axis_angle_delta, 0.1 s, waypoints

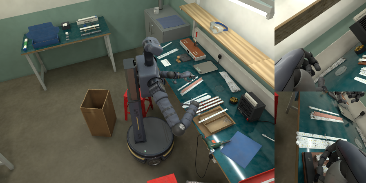R 382 -166 792, 2 5 -100, 31 95 6, 0, tips 18 38 106, 20 52 108, 6 44 68, -10 41 61, -21 40 55. L 469 102 893, 70 -11 -71, -70 12 -70, 8, tips 17 -31 107, 18 -63 108, 7 -44 74, -10 -40 66, -21 -39 59. Base. Camera -104 -1379 2293, 1 72 -70, 99 -11 -10

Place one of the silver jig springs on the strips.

right position: 2.2 1.9 0.5; rotation: -0.02 -0.02 1.00 24.2; thumb: 0.0 0.2 -0.1; index: 0.0 -0.1 -0.1; middle: 0.0 0.0 0.0; ring: 0.0 0.0 0.0; little: 0.0 0.0 0.0
left position: 0.1 0.0 0.0; rotation: 0.23 0.47 -0.85 0.5; gripper: 0.8; thumb: 0.0 0.1 0.0; index: 0.0 0.1 0.0; middle: 0.0 0.0 0.0; ring: 0.0 0.0 -0.1; little: 0.0 0.0 0.0
base: 0.0 0.0 0.0
